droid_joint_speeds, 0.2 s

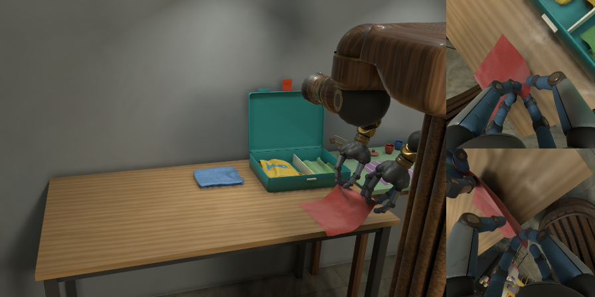R joints 69 72 -127 138 -139 56 83, 433 -118 103, 20 40 -89, -98 5 -20, 78, tips 0 -55 179, 9 -1 178, 0 43 179, -10 -1 178. L joints -11 82 -116 62 -86 88 74, 628 -112 93, -10 40 -91, 99 3 -10, 39, tips 0 30 179, 10 0 178, 1 -29 180, -9 -1 178. Torso joints 411. Base. Camera -783 853 872, 89 -28 -37, -29 -96 3

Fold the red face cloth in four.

[0.11, 0.03, -0.08, -0.05, 0.00, -0.16, -0.11, 0.60, 0.000, 0.000, 0.000, 0.000, 0.000, 0.000, 0.000, 0.000, 0.000, 0.000, 0.000, 0.000, -0.16, -0.07, 0.00, -0.25, 0.01, 0.04, -0.08, 0.81, 0.000, 0.000, 0.000, 0.000, 0.000, 0.000, 0.000, 0.000, 0.000, 0.000, 0.000, 0.000, 0.000, 0.000, 0.000, 0.00]
